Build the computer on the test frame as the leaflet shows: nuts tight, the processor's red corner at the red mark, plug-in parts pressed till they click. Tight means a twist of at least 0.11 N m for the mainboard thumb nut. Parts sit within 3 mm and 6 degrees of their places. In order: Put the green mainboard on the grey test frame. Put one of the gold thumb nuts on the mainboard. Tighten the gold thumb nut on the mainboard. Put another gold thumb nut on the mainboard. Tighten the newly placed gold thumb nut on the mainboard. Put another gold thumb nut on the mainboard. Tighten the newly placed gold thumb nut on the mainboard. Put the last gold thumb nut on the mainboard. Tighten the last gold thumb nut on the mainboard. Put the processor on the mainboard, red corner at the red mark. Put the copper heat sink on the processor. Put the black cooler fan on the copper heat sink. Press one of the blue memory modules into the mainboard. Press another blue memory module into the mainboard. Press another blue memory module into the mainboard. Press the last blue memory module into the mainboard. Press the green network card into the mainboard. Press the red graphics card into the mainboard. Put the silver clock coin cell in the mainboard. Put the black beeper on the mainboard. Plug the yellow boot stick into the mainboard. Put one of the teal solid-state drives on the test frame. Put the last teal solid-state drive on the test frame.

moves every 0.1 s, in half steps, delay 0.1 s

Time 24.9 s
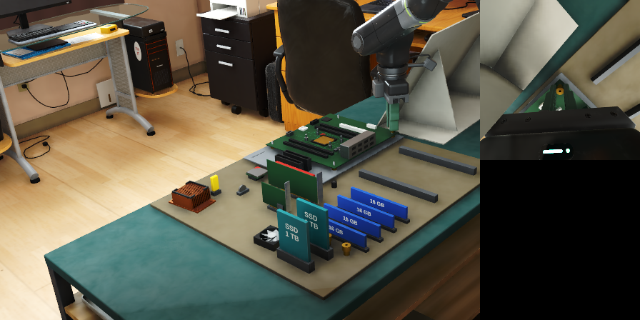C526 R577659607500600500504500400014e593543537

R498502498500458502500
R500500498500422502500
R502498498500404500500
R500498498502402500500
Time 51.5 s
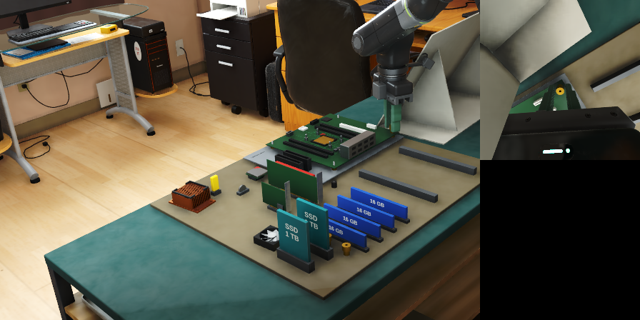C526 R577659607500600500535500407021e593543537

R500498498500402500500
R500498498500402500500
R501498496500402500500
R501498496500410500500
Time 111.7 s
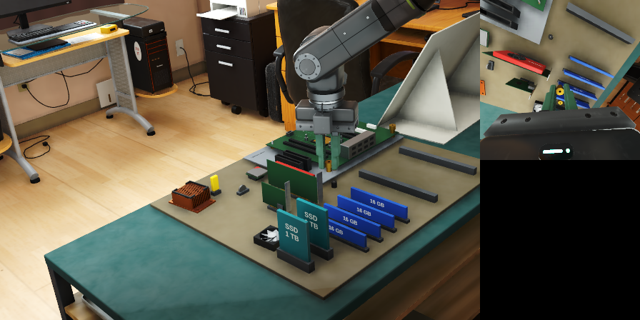C526 R529641530500600500595500470014e585522488

R517498576502462500500
R517498576502462500500
R515498576500462500500
R515498578500464500500
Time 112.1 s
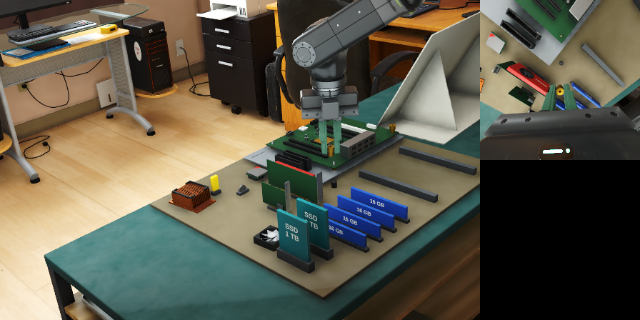C526 R532641547500600500600500499014e583524496

R516500574502464500500
R515500567502466500500
R511504553502470500500
R508516538500476500500
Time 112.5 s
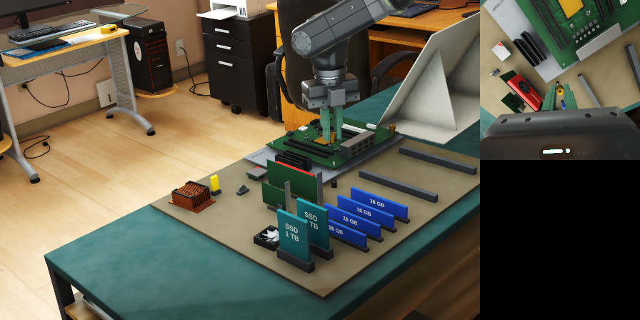C526 R535641564500600500597501526014e582528505

R506542525500486500500
R505562517
R503556509
R502536502
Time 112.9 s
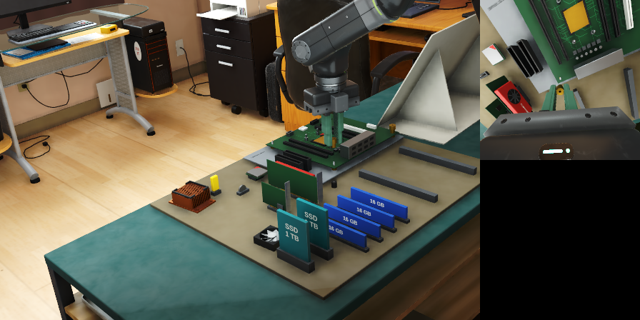C526 R536650570500600499593500537014e578533512

R502516498
hold
hold
hold
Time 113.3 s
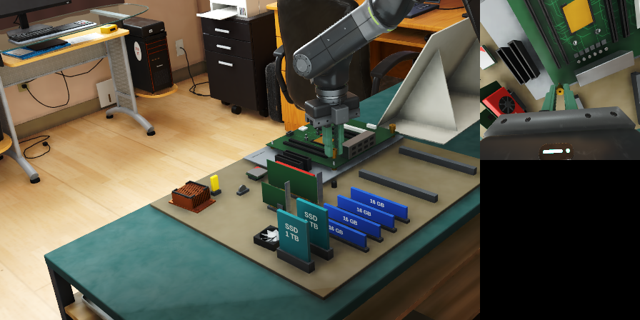C526 R537655571500600500593500537014e576535514

hold
R501498496
hold
R500498498
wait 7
R502504498
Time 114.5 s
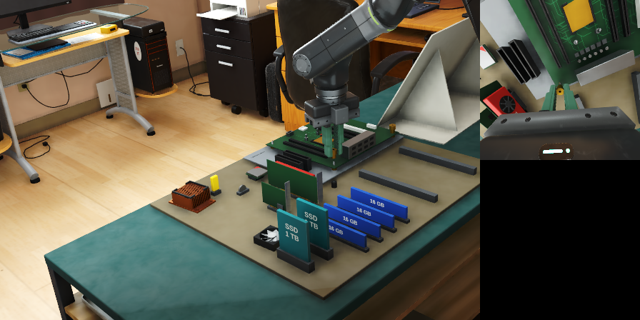C526 R536655570500600500593500537014e576535514

R502510498
R502514498
R502514498
R502512498
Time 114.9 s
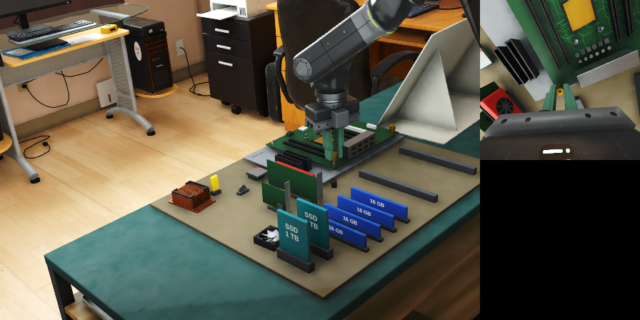C526 R537658570500600499593500537014e576536514

R500510498
hold
hold
R502502498500546500500
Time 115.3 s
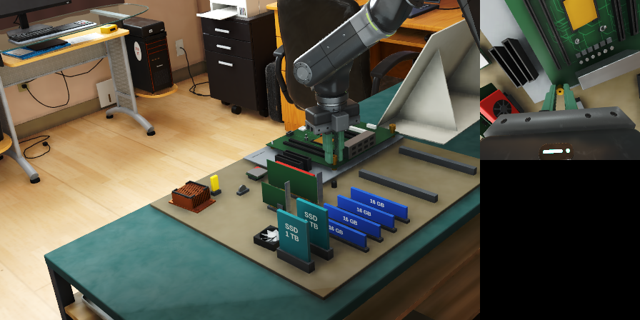C526 R536659570500600500593500537014e575537515

R502502498500590500500
R502502498500606500500
R502502498500608500500
R500502498500608500500
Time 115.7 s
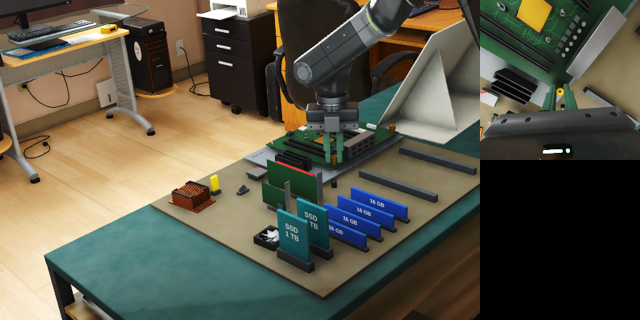C526 R537659570499600500597500474014e575537515

R500502498500608500500
R500502498500608500500
R500502498500608500500
R500502498500608500500
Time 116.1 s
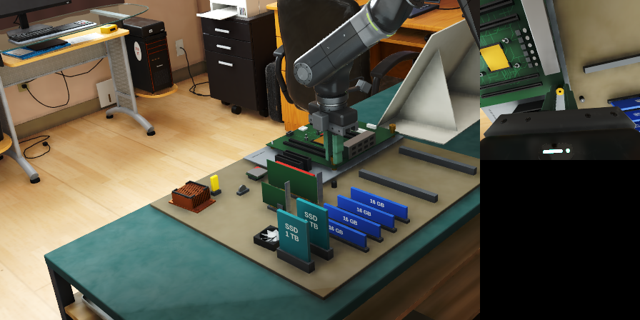C526 R537659570500600500547500412014e575537515

R500502498500608500500
R500502498500608500500
R500500498500600500500
R500500498500564500500
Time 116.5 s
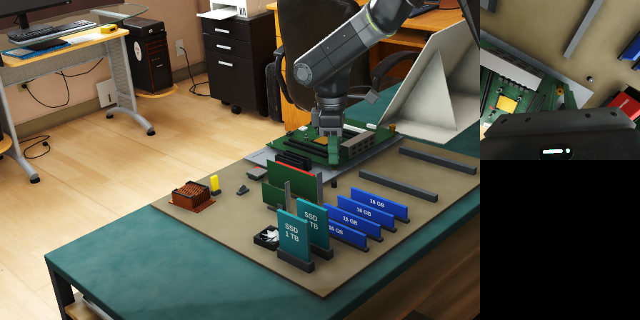C526 R537659570500600500469500405014e575537515

R500502498500524500510
R500502498500504500507
R500502498500492500500
R500502498500454500500
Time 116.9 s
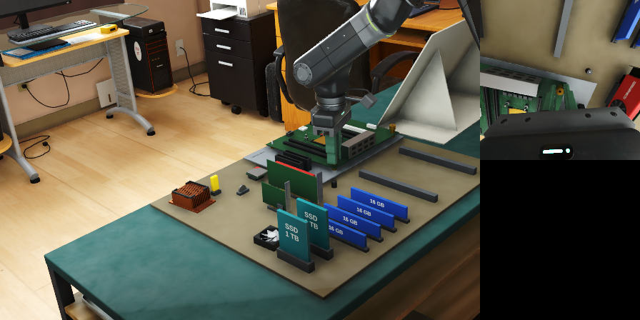C526 R537659570500600500452500412020e575537515

R502498498500416500500
R502496498500400500500
R502498500500398500500
R500498500500398500500
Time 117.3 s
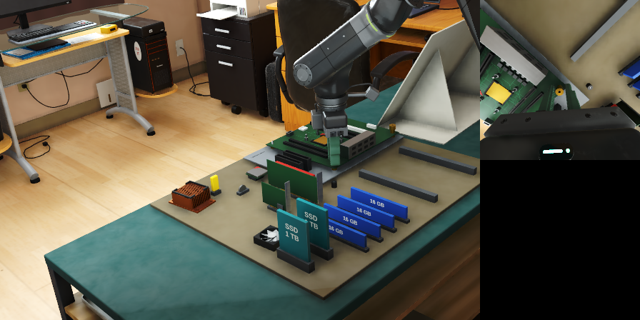C526 R537660570500600500512500401021e574537515

R502498498500398500500
R502498498500398500500
R502498500500398500500
R500498500500398500500
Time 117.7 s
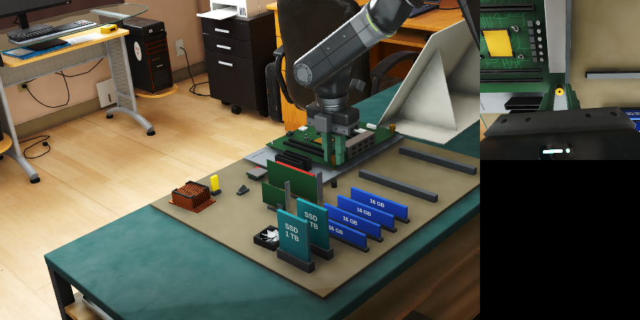C526 R537660570500600500579500438021e575537515

R500500498500396500500
R500500498500396500500
R502498498500398500500
R502498498500398500500
